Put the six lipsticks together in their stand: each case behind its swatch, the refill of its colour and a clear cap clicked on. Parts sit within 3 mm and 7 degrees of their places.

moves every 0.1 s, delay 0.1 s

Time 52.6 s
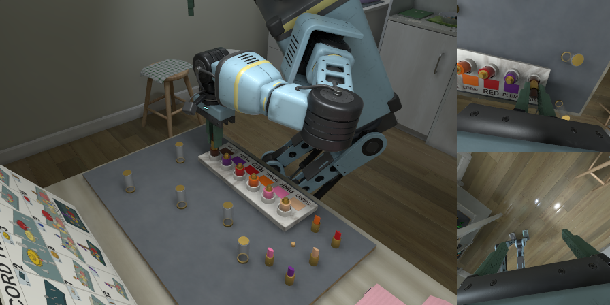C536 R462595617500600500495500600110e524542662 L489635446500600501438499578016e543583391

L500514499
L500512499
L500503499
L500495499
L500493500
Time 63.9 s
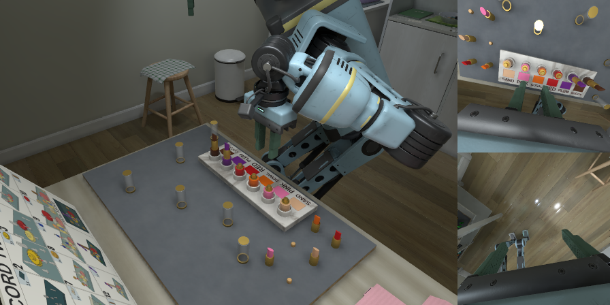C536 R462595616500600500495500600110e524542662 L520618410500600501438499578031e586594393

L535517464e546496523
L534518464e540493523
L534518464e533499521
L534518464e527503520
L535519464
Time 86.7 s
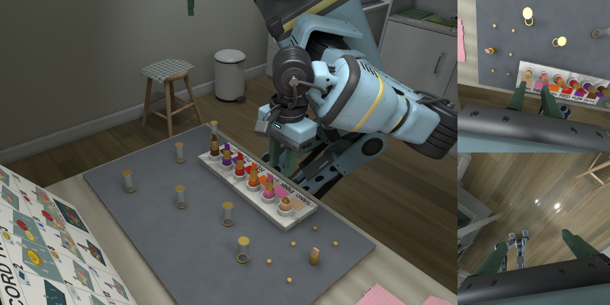C536 R462595616500600500495500600110e524542662 L525617394500600500438500578031e596592397

L520522458500500500500e517503509
L518525460e512503507
L518527461
L518526462
L515521468
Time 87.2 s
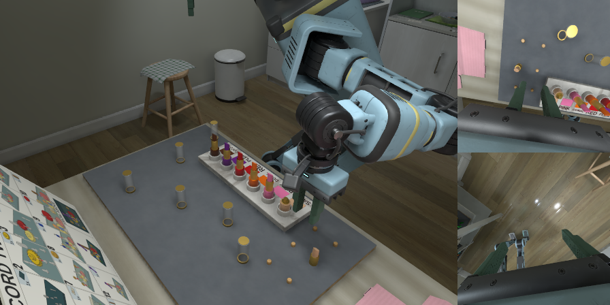C536 R462595616501600500495500600110e524542662 L535629372500600501438499578031e604592401

L512516476
L506509487
L502503495
hold
hold
hold
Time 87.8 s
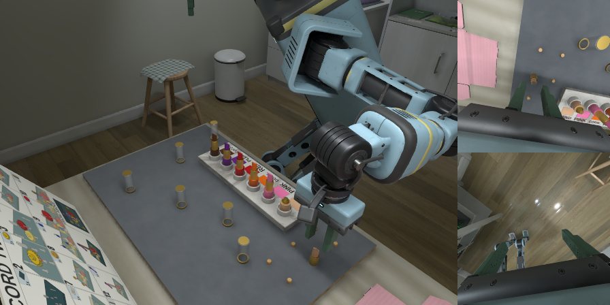C536 R462595616500600500495500600110e524542662 L539634363500600500438500578031e605593402

hold
L500515501
L500530501
L500530500
L499522500e500500500
L499513500
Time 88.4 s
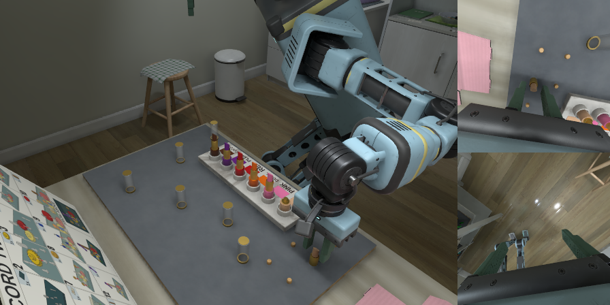C536 R462595616500600500495500600110e524542662 L539645363500600500438500578031e606595402

L500507500
hold
hold
L500500500500500500469
hold
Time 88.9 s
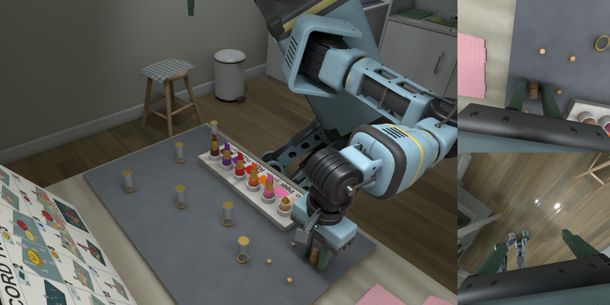C536 R462595616500600500495500600110e524542662 L539647363500600500438500578031e606595402

hold
hold
hold
hold
L500488501
L499476503
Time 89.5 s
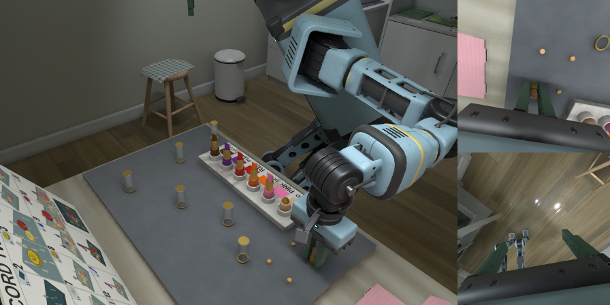C536 R462595616500600500495500600110e524542662 L539647363500600500438500578016e606595402

L496469514
L491468526
L487473535
L485479540
L484486543e497496497
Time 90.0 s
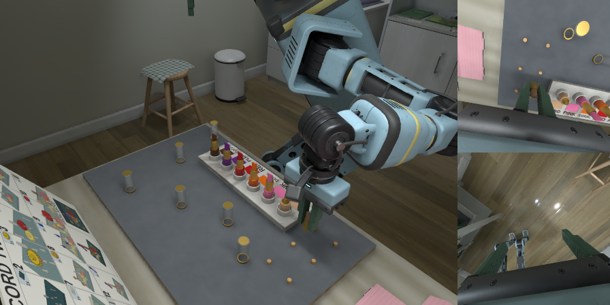C536 R462595616501600500495500600110e524542662 L534631378500600500438500578016e605594402

L484491543
L487498537
L490502528
L494503515
hold
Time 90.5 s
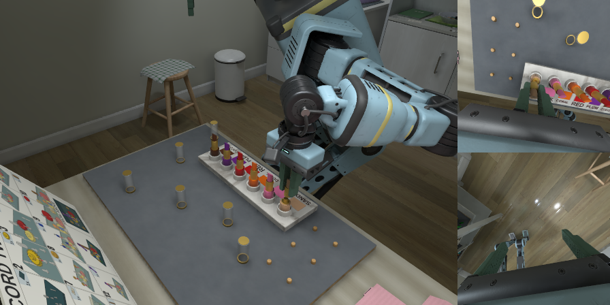C536 R462595616501600500495500600110e524542662 L529630395500600500438500578016e603593401

hold
hold
L500503499
L500507499
L500510500
L500511500
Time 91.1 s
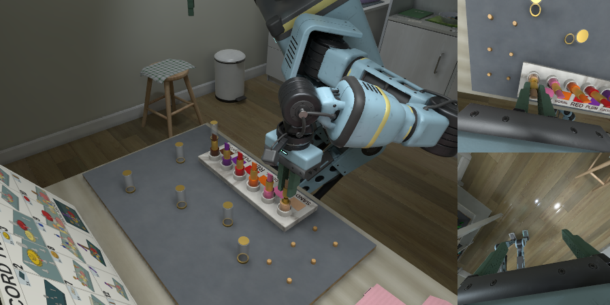C536 R462595616500600500495500600110e524542662 L529631395500600501438500578016e603593401

L500511500
L500510500
L500511500
L500514500
L500514500
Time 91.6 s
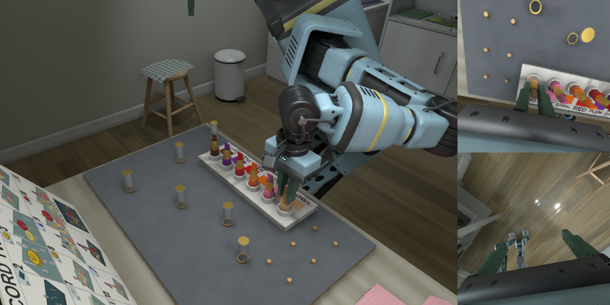C536 R462595617500600500495500600110e524542662 L529635395500600500438500578016e604594401

L500512500
L500503500
L500495500
L500493500
hold
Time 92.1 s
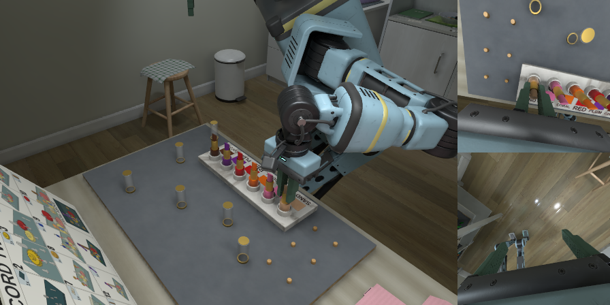C536 R462595616501600500495500600110e524542662 L528634395500600501438499578016e604594401

hold
hold
L500504500
L500508500500500500515
hold
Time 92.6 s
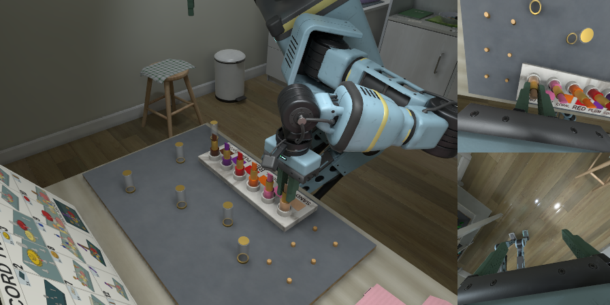C536 R462595616500600500495500600110e524542662 L528635395500600501438500578018e604594401

L500502500
hold
L500498500500500500507
L500486500e498495498
L499472499
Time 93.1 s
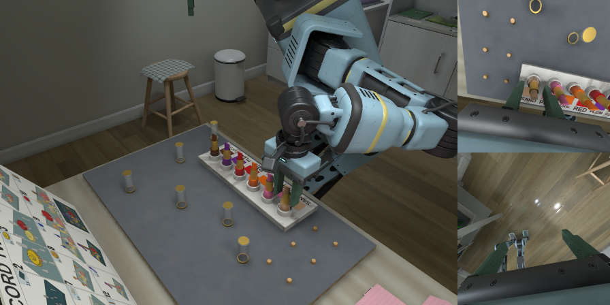C536 R462595616500600500495500600110e524542662 L528633395500600501438500578038e604593401

L497460497
L493455492
L483466480
L473485468
L469506462
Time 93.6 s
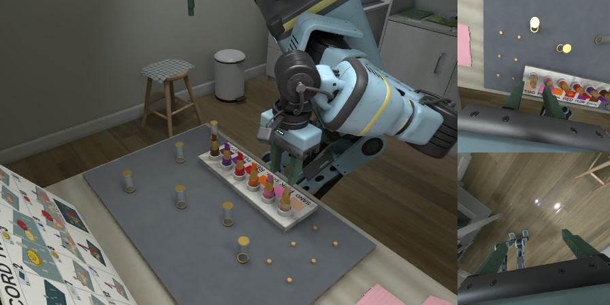C536 R462595617500600500495500600110e524541662 L523616389500600501438499578038e596591397

L469520461
L470528463
L472532466
L477529472
L483523479
